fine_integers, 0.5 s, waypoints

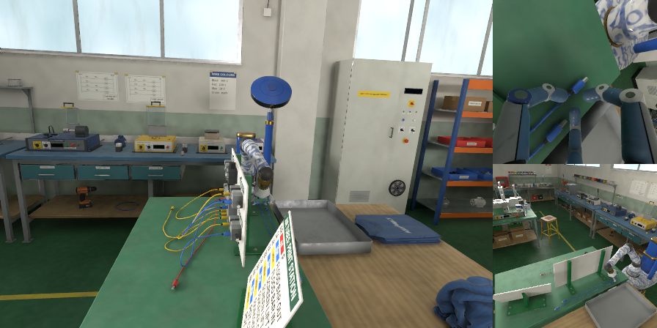R 429 41 30, -57 -3 -82, -44 85 28, 26, tips 0 -21 133, 18 11 133, -18 11 133. Base. Camera 2010 -182 647, -97 9 -24, 8 100 4
42937,4132,3041,7022,-24425,-1821,2608,0,-2058,13283,1831,1097,13309,-1814,1096,13313,0,0,0

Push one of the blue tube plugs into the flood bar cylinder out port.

41453,4153,454,7023,-24431,-1820,2421,0,-2121,13283,1731,997,13209,-1714,996,13213,15,3,-1
